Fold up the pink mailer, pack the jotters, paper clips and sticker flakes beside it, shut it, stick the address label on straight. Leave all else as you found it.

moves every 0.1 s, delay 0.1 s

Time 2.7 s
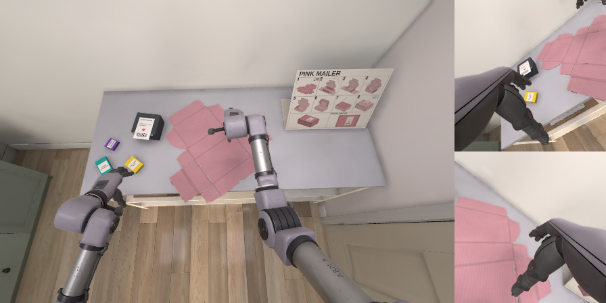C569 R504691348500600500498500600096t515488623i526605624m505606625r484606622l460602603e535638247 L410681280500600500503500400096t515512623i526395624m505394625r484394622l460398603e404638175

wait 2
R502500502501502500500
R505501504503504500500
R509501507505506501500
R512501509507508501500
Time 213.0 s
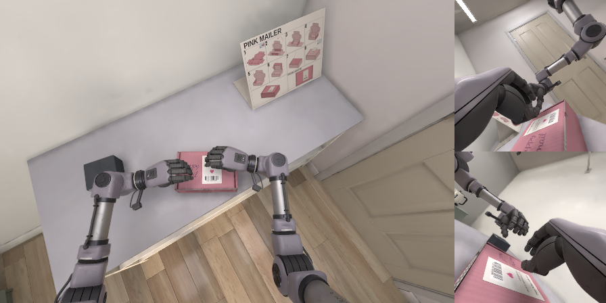C569 R487679301420559512442419509015t515531625i522561625m505561626r488562621l469563610e546651219 L467671288579559516442581488015t515469624i522439625m505439625r488438622l469437610e413647202

R501525498
R500516499
R500508499t499496501
Rt498490503
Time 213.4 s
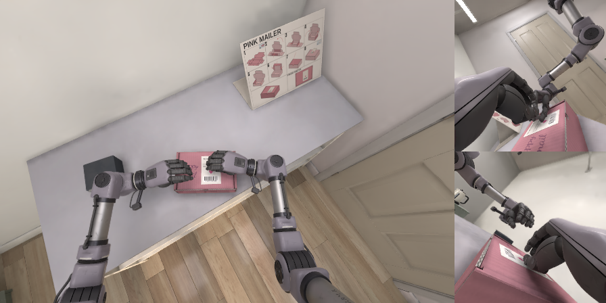C569 R487685301420558512442419509005t516541622i522561625m505561626r488562621l469563610e547651220 L467672288579559516442581488014t515468624i522439625m505439625r488438622l469437610e413647202

Rt498488503
Rt498485504
Rt498484504
R499501499t498481504i500501500m500501500r500501500l500501500 L498499500t500502500i500498500m500498500r500498500l500498500
R500491499t498475503i500504500m500505500r500504500l499504500 L488492499t500505500i501494500m500495500r500495500l499495500
R502480500t497470502i501508500m500508500r499507500l498507500 L478484497t500508500i501491500m500491500r499492500l498492500
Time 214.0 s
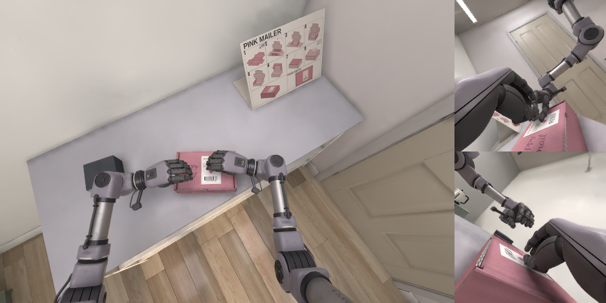C569 R487685301420559512442419509009t516538623i522562625m505562626r488563621l469563610e547651220 L466671288579559516442581488016t515469624i522438625m505438625r488437622l468436610e411646202

R503473500t498470500i501510500m500510500r499510500l498509500 L472481496t500510500i501490500m500490500r499490500l498491500
R505472500t499475498i501511500m500511500r499511500l498510500 L472480497t500511500i501489500m500489500r499489500l498490500
R517475495t501494499i501510500m500510500r499510500l498510500 L472480498t500510500i501491500m500491500r499491500l498491500
R531481489t501507500 L475483498m500494500
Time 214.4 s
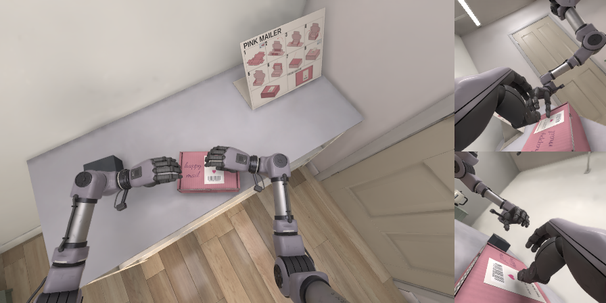C569 R489674301420559512442419509056t514503624i523574626m505574626r487575621l466575610e548652216 L455663287579559516442581488040t515481624i523425625m505425626r487424622l466424610e397638201

R541483485t501511501 L486490498i500497500
R545482484 Lr500499500
R546481484t500504500 L500500500
R545481483
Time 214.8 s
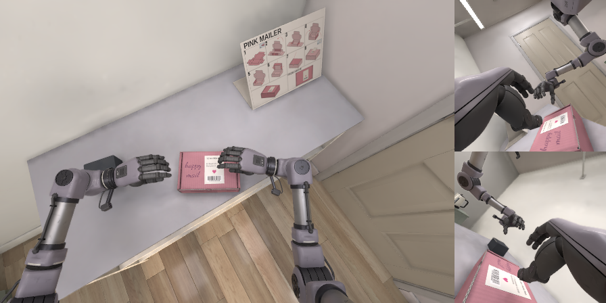C569 R506666294420559512442419509051t515513625i523579625m505579626r486579621l465580610e566653209 L449659286579559516442581488049t515485624i523421625m505421626r486421622l465420610e393635200

R541483484 L500500500
R535485487
R520491493
R507497497
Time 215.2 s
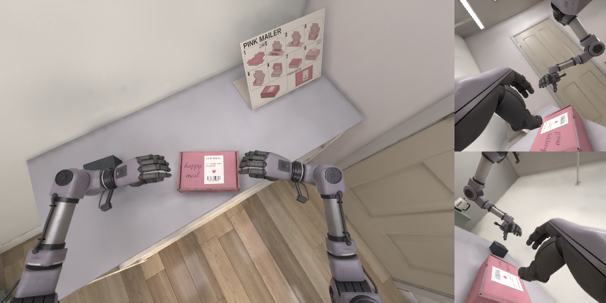C569 R522659288420559512441419509050t515514624i523579625m505579626r486579621l465580610e585649204 L450659286579559516443581488050t515486624i523421625m505421626r486421622l465420610e393635201

R500500500
hold
hold
hold
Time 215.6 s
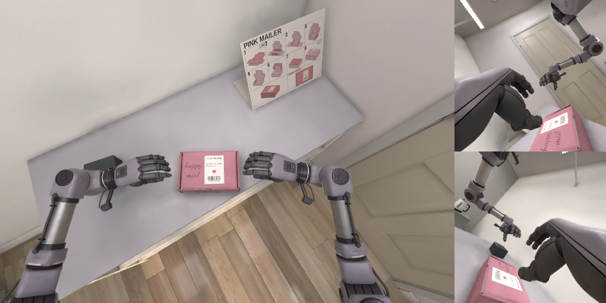C569 R522659288420559512442419509050t515514624i523579625m505579626r486579621l465580610e586649204 L449659286579559516442581488050t515486624i523421625m505421626r486421622l465420610e393635200

hold
hold
hold
hold
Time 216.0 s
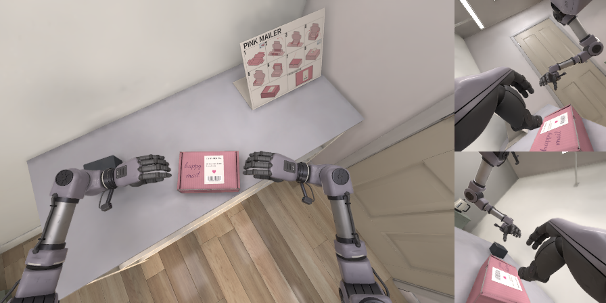C569 R522659288420559512442419509050t515514624i523579625m505579626r486579621l465580610e586649204 L449659286579559516442581488050t515486624i523421625m505421626r486421622l465420610e393635200

hold
hold
hold
hold
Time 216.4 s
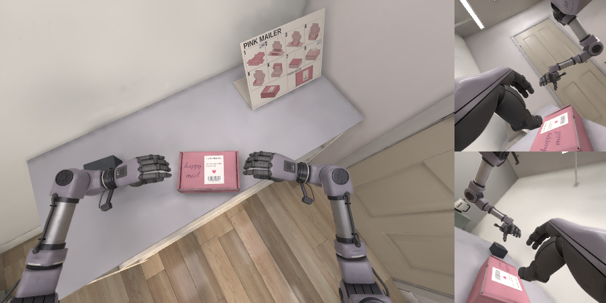C569 R522659288420559512442419509050t515514624i523579625m505579626r486579621l465580610e586649204 L449659286579559516442581488050t515486624i523421625m505421626r486421622l465420610e393635200

done
